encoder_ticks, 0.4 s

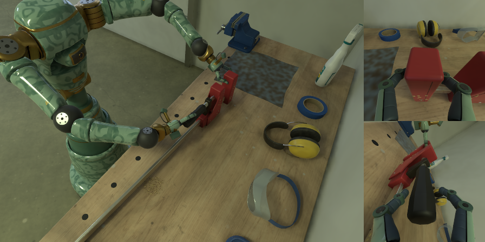R joints 66 10 -57 46 133 -43 -58, 576 64 986, 33 93 -13, 46 -5 88, 44, tips 0 -28 96, 0 26 97. L joints 100 56 -115 78 -143 14 -25, 602 309 1000, 90 -10 -43, -11 -99 -1, 31, tips 0 20 95, 0 -22 96. Torso joints 381. Camera 820 -404 1614, -32 54 -78, 83 55 4
2803,2166,1402,2566,3561,1558,1390,44,0,-28,96,0,26,97,3188,2685,739,2930,423,2206,1763,31,0,20,95,0,-22,96,381

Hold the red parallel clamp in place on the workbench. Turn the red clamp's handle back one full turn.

2892,2125,1312,2421,3615,1436,1767,31,0,-21,96,0,20,97,3191,2684,736,2928,427,2204,1761,16,0,-11,78,0,21,64,380
